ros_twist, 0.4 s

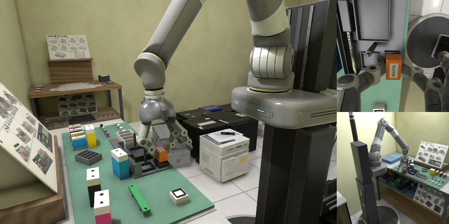R 460 -27 70, -6 -2 -100, -99 -13 6, 23, tips 0 -23 175, 30 95 176, 0 23 178, -30 95 176. Camera 650 627 394, -31 -91 -28, -94 33 -3

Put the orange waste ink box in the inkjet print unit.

twist: {linear: {x: 0.002, y: 0.001, z: -0.020}, angular: {x: 0.00, y: 0.02, z: 0.00}}
gripper: {position: 0.008}
thumb: {thumb_x: 0.000, thumb_y: 0.000, thumb_z: 0.000}
index: {index_x: 0.000, index_y: 0.000, index_z: 0.000}
middle: {middle_x: 0.000, middle_y: 0.000, middle_z: 0.000}
ring: {ring_x: 0.000, ring_y: 0.000, ring_z: 0.000}
